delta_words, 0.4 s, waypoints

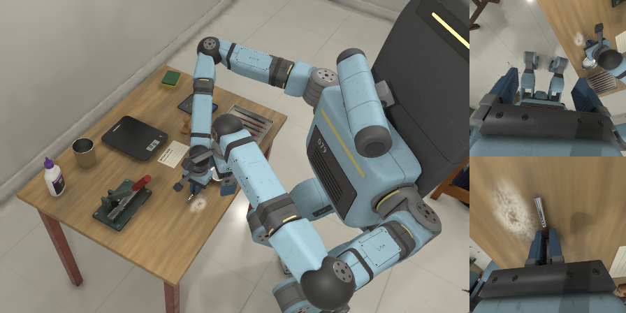R -23 1224 907, -3 100 -4, -88 0 47, 9. L 49 859 683, 0 100 0, -30 0 95, 94. Camera 1238, 7 75 66, 100 -10 0

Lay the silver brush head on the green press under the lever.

R left 10 up 44 near 2 cw 4 close 9 L right 0
